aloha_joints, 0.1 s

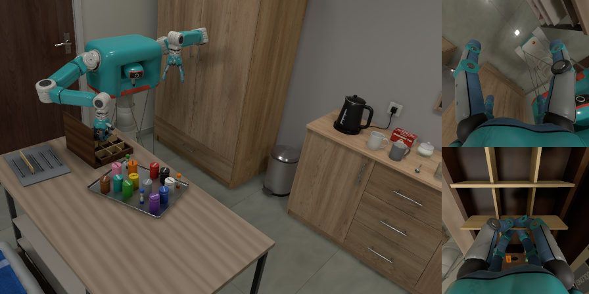R joints 36 74 -33 106 -101 95 -12, 415 -428 63, -1 -2 -100, -69 -73 3, 2, tips 0 -8 123, 8 0 122, 0 8 123, -8 0 122. L joints 112 35 -73 86 -66 97 -13, 418 31 309, 0 0 -100, 0 -100 0, 126, tips 0 73 123, 73 0 123, 0 -73 123, -73 0 123. Torso joints 423. Base. Camera 1879 -1310 1071, -53 67 -51, 73 67 12
[1.963, 0.612, -1.274, 1.510, -1.150, 1.687, -0.219, 1.00, 0.000, 0.073, 0.123, 0.073, 0.000, 0.123, 0.000, -0.073, 0.123, -0.073, 0.000, 0.123, 0.625, 1.291, -0.570, 1.852, -1.762, 1.651, -0.212, 0.02, 0.000, -0.008, 0.123, 0.008, 0.000, 0.122, 0.000, 0.008, 0.123, -0.008, 0.000, 0.122, 0.423, 0.000, 0.000, 0.000]

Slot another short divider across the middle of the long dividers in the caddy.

[1.963, 0.610, -1.275, 1.507, -1.150, 1.688, -0.221, 1.00, 0.000, 0.073, 0.123, 0.073, 0.000, 0.123, 0.000, -0.073, 0.123, -0.073, 0.000, 0.123, 0.618, 1.287, -0.575, 1.846, -1.770, 1.642, -0.217, 0.00, 0.000, 0.010, 0.111, -0.022, -0.002, 0.096, 0.000, -0.022, 0.099, 0.019, -0.002, 0.102, 0.423, 0.000, 0.000, 0.000]
